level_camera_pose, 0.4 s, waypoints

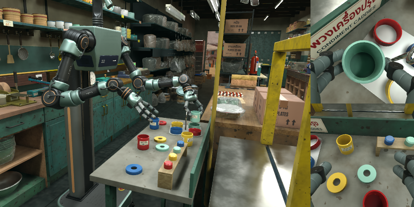R 1 294 1031, 81 57 -14, -18 0 -98, 97, tips 0 -58 145, 12 57 147, -12 57 147. L 259 368 1337, 26 81 -53, -90 1 -43, 53, tips 0 37 145, 12 -33 146, -12 -33 146. Base. Camera 461, 1 23 97, 100 -3 0
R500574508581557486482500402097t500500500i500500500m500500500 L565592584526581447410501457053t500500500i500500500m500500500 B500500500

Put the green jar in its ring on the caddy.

R500574508581557486482500402098 L564593583524581446408501460037t500492499i500505499m500505499
